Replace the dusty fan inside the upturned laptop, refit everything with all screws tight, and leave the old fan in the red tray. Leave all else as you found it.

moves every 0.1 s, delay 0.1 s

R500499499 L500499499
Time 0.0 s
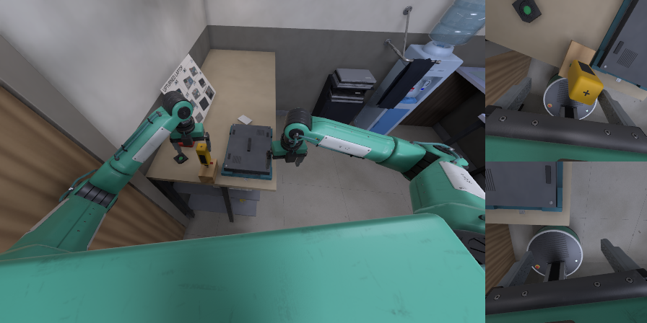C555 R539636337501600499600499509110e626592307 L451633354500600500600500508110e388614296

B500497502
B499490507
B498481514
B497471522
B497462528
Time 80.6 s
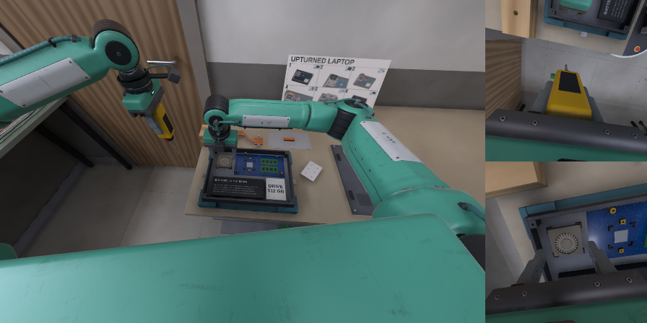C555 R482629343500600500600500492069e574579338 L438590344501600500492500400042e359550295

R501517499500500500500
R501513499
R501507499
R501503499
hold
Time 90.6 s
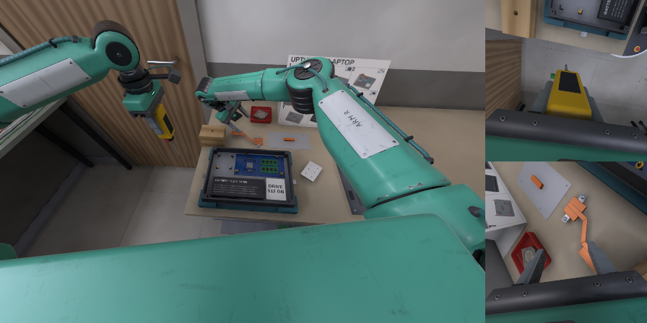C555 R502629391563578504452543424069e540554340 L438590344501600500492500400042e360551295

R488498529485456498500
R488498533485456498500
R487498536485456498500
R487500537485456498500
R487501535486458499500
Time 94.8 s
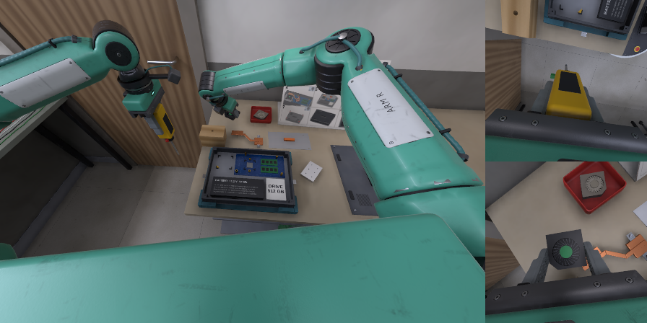C555 R487622394524587544587501451057e555538340 L438590344501600500492500400042e359551295

R494497436499485499500
R494499435499486500500
R495501435499486500500
R495503437499485500500
R495506439499486500500
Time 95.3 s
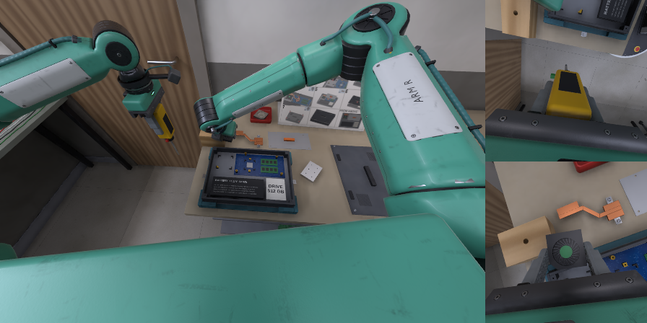C555 R484622363513587548597500475057e560532339 L438590344501600500492500400042e359551295

R496510451500489500500
R497513465500492500500
R498513480499495500500
R500509492
R501504497
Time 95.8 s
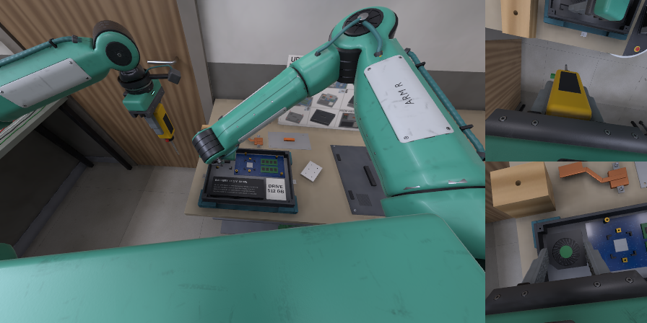C555 R482627343505587549600500491057e557534339 L438590344501600500492500400042e360551295

hold
hold
hold
R501506500501500500500
R501513500
R501515500
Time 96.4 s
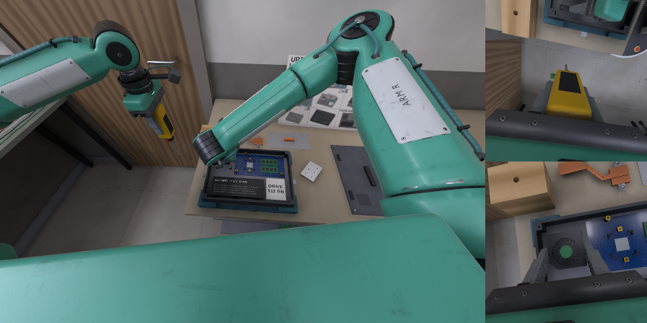C555 R482629343505587549600500491057e556535340 L438590344501600500492500400042e360551295

R501514500
R502511499
R502507499
R501504499
R501503498
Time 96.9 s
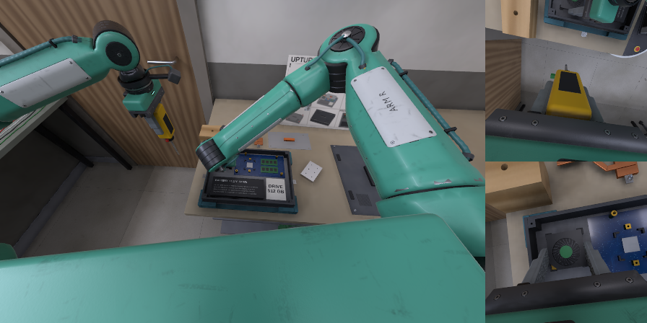C555 R482636344505587550600500491057e554540340 L438590344501600500492500400042e360551295

hold
hold
R501501498500500500512
hold
hold
hold
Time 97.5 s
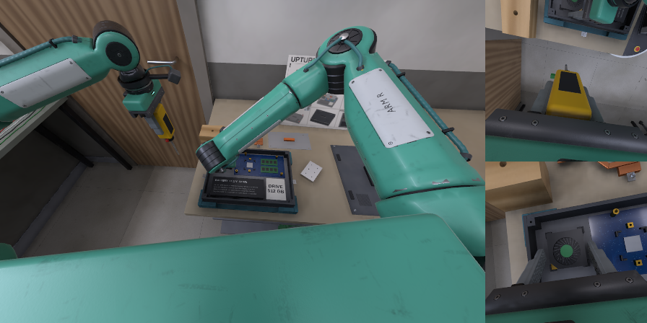C555 R482637343505586550600500491069e554541341 L438590344501600500492500400042e360551295

R502496499
R502488499
R503480500500500499500
R503477502499499499500
R508480511495494499460
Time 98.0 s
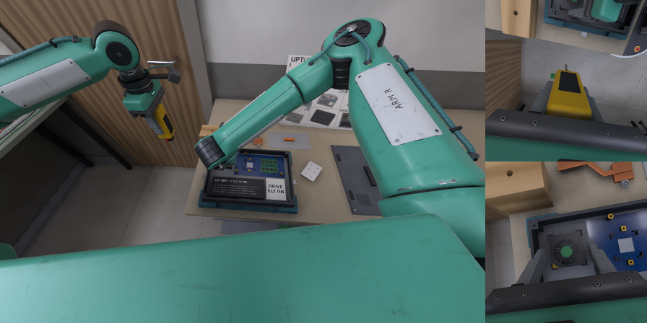C555 R482632344505587550600499492069e555538340 L438590344501600500492500400042e360551295

R517487526490486497460
R525493538486480496463
R530497544483476495500
R532501545482474495500
R532504545482474495500
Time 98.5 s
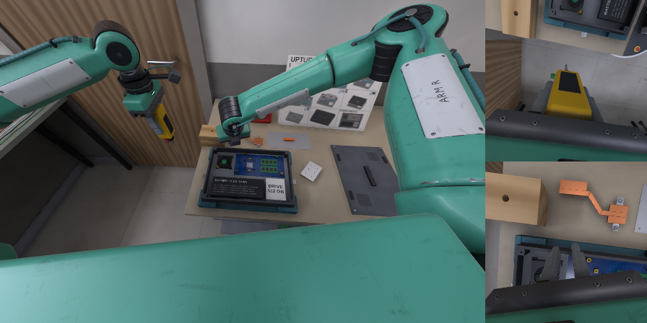C555 R494627362498596527597494525019e575532338 L438590344501600500492500400042e359551295

R531507543483476495500
R525512534487480496500
R518515523491485497500
R509512511496492498500
R503508503
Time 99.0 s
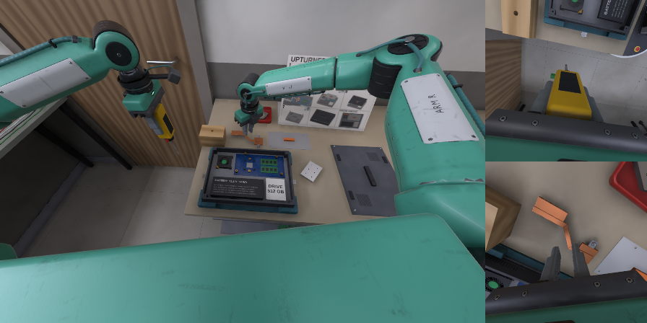C555 R507634380500600500580500560019e583544338 L438590344501600500492500400042e359551295

R501503500
R501500499500500500500
hold
hold
hold
R501500499
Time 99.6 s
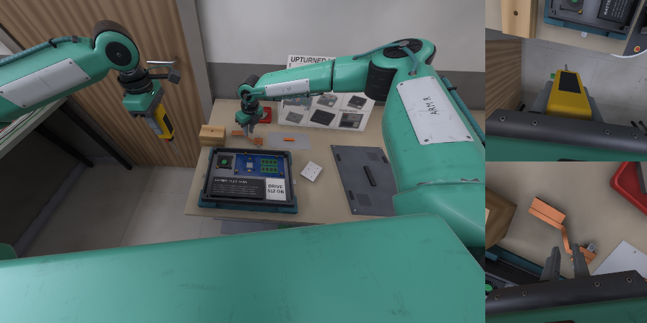C555 R507635380500600500580500560019e583545338 L438590344501600500492500400042e359551295

R501505499
R501511499
R501515499
R501517499
R501513498
